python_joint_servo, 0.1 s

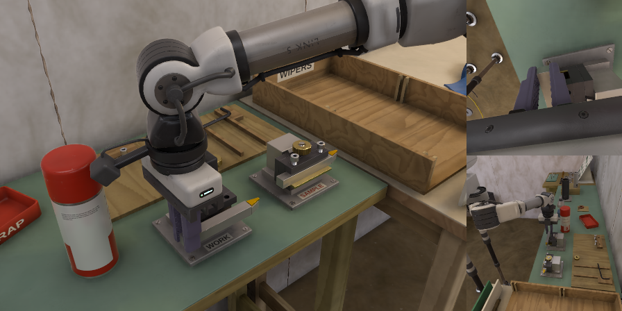R joints 67 108 -92 124 -77 78 156, 636 -30 856, 0 0 -100, 98 -18 0, 15. Torso joints 556. Base. Camera 291 246 1267, 57 -61 -55, -74 -67 -2
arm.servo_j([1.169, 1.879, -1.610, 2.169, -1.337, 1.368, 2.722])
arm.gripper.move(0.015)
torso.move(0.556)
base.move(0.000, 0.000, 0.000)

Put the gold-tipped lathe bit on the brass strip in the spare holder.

arm.servo_j([1.161, 1.878, -1.616, 2.157, -1.340, 1.370, 2.718])
arm.gripper.move(0.000)
